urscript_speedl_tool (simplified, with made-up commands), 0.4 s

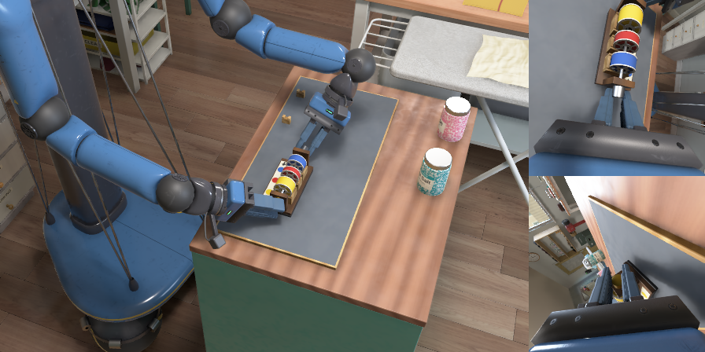R 21 1014 848, 89 42 18, -45 87 18, 21. L 93 1015 1032, -50 80 -34, -85 -39 34, 18. Base. Camera 1069, 0 73 68, 100 0 0

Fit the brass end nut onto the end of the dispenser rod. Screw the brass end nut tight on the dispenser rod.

right: speedl(in_tool([0.000, 0.005, 0.000, -1.19, 0.01, 0.70]), a=5)
right: rq_move(222)
left: speedl(in_tool([0.001, -0.003, 0.001, 1.37, -0.02, 0.79]), a=5)
left: rq_move(228)
set_base([0.000, 0.000, 0.000])
